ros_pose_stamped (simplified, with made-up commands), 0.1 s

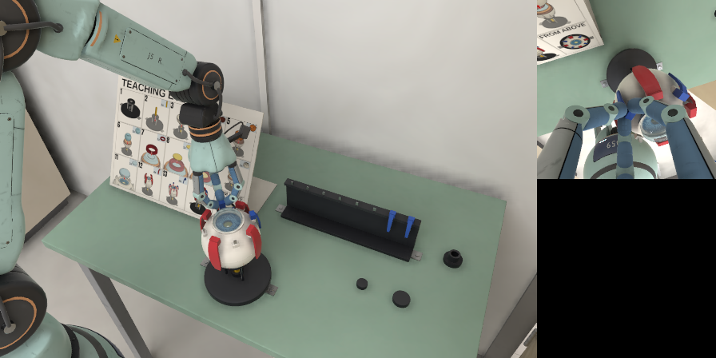R 367 -121 993, -13 -14 -98, -70 -69 19, 6, tips 0 -8 143, 11 4 145, -13 4 145. Base. Camera -121 -520 1646, 62 36 -70, 45 -89 -6
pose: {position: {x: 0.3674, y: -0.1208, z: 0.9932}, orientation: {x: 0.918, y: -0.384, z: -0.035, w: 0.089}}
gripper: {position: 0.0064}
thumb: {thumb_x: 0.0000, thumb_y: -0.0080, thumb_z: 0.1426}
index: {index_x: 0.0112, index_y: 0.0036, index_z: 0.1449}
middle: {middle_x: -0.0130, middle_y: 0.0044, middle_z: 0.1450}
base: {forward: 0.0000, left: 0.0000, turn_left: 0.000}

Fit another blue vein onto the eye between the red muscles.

pose: {position: {x: 0.3683, y: -0.1213, z: 0.9932}, orientation: {x: 0.917, y: -0.388, z: -0.036, w: 0.089}}
gripper: {position: 0.0000}
thumb: {thumb_x: 0.0000, thumb_y: -0.0072, thumb_z: 0.1422}
index: {index_x: 0.0022, index_y: 0.0015, index_z: 0.1403}
middle: {middle_x: -0.0031, middle_y: 0.0024, middle_z: 0.1402}
